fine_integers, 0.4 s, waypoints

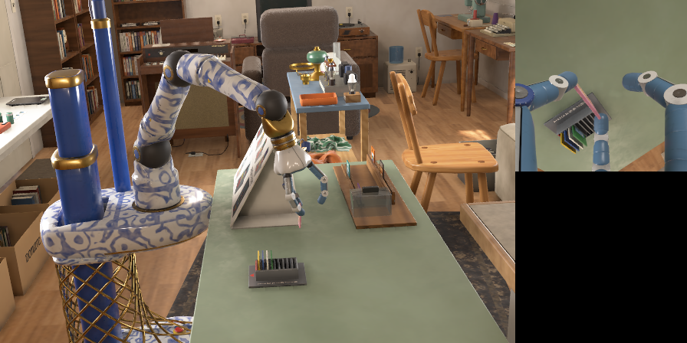R 446 -452 128, 27 -12 -96, 41 -89 22, 56, tips 0 -37 147, 29 17 146, -32 19 147. Base. Camera 212 -1922 721, 8 94 -32, 99 -10 -6
44649,-45225,12750,28681,6627,3619,5566,0,-3674,14678,2936,1699,14582,-3179,1861,14669,0,0,0

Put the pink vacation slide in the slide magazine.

37255,-55832,12043,27686,6497,4511,5377,0,-3512,14632,2915,1703,14564,-3045,1721,14635,6,-23,0
